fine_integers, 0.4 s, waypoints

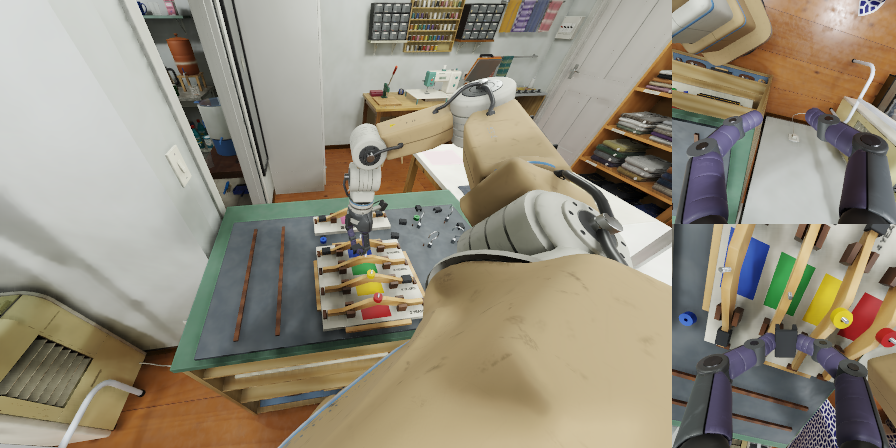R 318 -433 148, 0 1 -100, -94 35 0, 14, tips 0 -14 145, 0 16 146. L 374 248 228, -1 0 -100, 39 92 0, 41, tips 0 29 146, 0 -29 146. Base. Head -48 43. Camera 71 -63 650, 49 -55 -68, -75 -67 0
31838,-43259,14783,-17896,25724,75,1361,0,-1383,14465,0,1638,14568,37421,24847,22794,-6320,-30714,-32,4125,0,2902,14576,0,-2883,14625,0,0,0,-8419,7488

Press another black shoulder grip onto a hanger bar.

28858,-58580,11468,-13743,28292,50,0,0,1607,12666,0,-2800,11521,37429,24851,22786,-6319,-30715,-31,4127,0,2906,14574,0,-2939,14618,6,0,-2,-8412,7488
